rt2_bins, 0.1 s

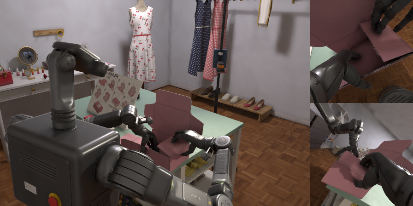R 536 -120 885, 10 66 -74, 11 73 67, 57, tips 15 11 124, 21 83 125, 4 83 125, -12 84 122, -28 86 109. L 496 14 833, -25 -22 -94, -96 15 22, 95, tips 16 7 124, 21 -104 125, 4 -102 126, -12 -105 122, -28 -102 103. Base. Camera -402 -549 1516, 80 47 -37, 51 -86 0

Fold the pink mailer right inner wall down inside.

0 128 129 127 116 124 125 100 128 128 128 128 128 128 128 128 129 128 128 128 128 128 128 128 128 128 128 128 128 2 128 128 128 128 128 128 128 128 128 128 128 128 128 128 128 128 128 128
